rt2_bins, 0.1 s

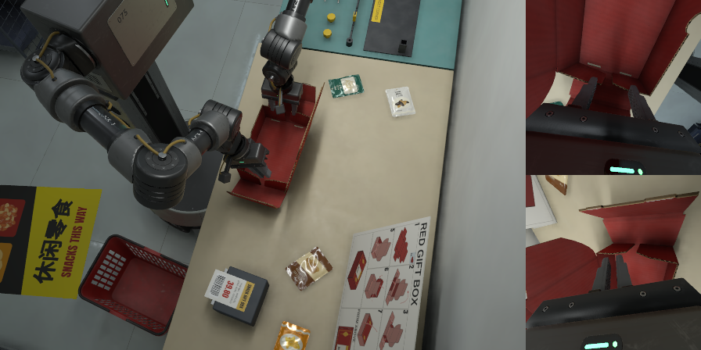R 506 -138 120, 44 8 -90, -86 -26 -44, 11. L 448 90 83, 0 0 -100, -98 -21 0, 57. Base. Camera 838 -539 1288, -26 31 -91, 88 47 -9

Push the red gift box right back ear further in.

0 130 118 135 114 123 155 136 128 128 128 128 128 128 121 128 128 128
